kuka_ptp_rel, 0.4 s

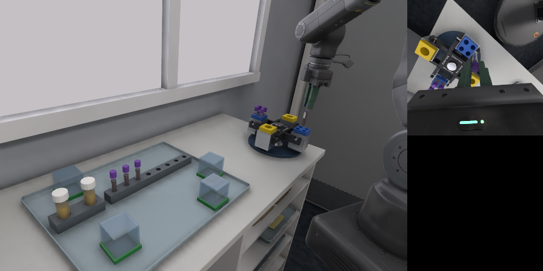R joints 8 26 94 1 60 -78, 477 -124 1022, 0 1 -100, -93 36 0, 14. Torso joints 484. Base. Camera -130 561 1264, 81 -41 -42, -41 -91 8

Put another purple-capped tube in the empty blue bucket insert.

PTP_REL {A1 1.67, A2 0.63, A3 -0.39, A4 0.00, A5 -0.23, A6 -1.67}
GRIP(9.4)
